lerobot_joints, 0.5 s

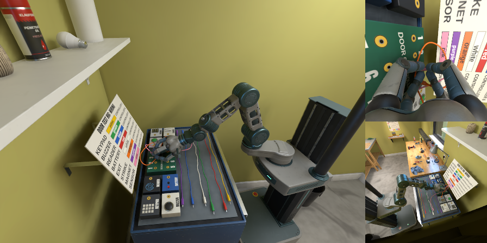R joints 23 -23 17 121 8 -18 52, 768 -112 1033, 86 -13 -48, 23 -75 62, 11, tips 0 -18 156, 13 0 156, 0 12 157, -18 0 157. Torso joints 594. Base. Camera 771 561 1676, -19 -81 -55, -97 23 -1
{"j1.pos": 23.3, "j2.pos": -23.1, "j3.pos": 17.0, "j4.pos": 120.6, "j5.pos": 8.0, "j6.pos": -18.1, "j7.pos": 51.7, "grip.pos": 7, "thumb_x.pos": 0.0, "thumb_y.pos": -18.0, "thumb_z.pos": 156.3, "index_x.pos": 12.9, "index_y.pos": 0.0, "index_z.pos": 156.3, "middle_x.pos": 0.0, "middle_y.pos": 12.5, "middle_z.pos": 157.1, "ring_x.pos": -17.7, "ring_y.pos": 0.0, "ring_z.pos": 157.3, "t1.pos": 594.4, "forward.pos": 0.0, "left.pos": 0.0, "turn_left.pos": 0.0}

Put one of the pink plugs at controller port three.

{"j1.pos": 23.4, "j2.pos": -23.4, "j3.pos": 14.1, "j4.pos": 122.0, "j5.pos": 7.9, "j6.pos": -15.0, "j7.pos": 51.5, "grip.pos": 0, "thumb_x.pos": 0.0, "thumb_y.pos": -17.9, "thumb_z.pos": 156.3, "index_x.pos": -12.3, "index_y.pos": 0.0, "index_z.pos": 139.3, "middle_x.pos": 0.0, "middle_y.pos": -14.6, "middle_z.pos": 139.1, "ring_x.pos": -17.8, "ring_y.pos": 0.0, "ring_z.pos": 157.5, "t1.pos": 594.4, "forward.pos": 0.0, "left.pos": 0.0, "turn_left.pos": 0.0}
